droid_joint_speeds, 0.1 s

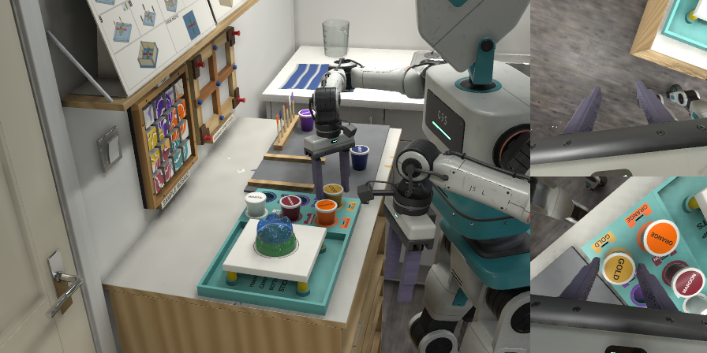R joints 77 53 -74 124 91 -95 -37, 360 -183 69, -3 9 -100, 95 30 0, 69. L joints 132 76 -114 118 103 -96 40, 383 359 176, 10 0 -100, 0 -100 0, 64. Torso joints 394. Base. Camera 758 1278 953, -13 -87 -48, -98 18 -6

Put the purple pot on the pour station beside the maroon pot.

[0.21, -0.04, 0.16, -0.01, 0.28, -0.21, 0.06, 0.46, 0.00, 0.01, 0.00, 0.00, 0.00, 0.00, -0.01, 0.50, 0.000, 0.000, 0.000, 0.00]
